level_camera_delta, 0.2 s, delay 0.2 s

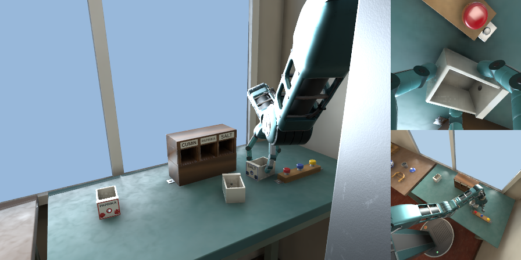R 220 394 842, -14 98 -10, -81 -17 -56, 58, tips 0 -35 154, 34 19 155, -33 19 155. Base. Camera 430, -1 30 95, 100 4 0

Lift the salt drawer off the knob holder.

R500495500500500500482t500513495i488493498m513493497 B500500500
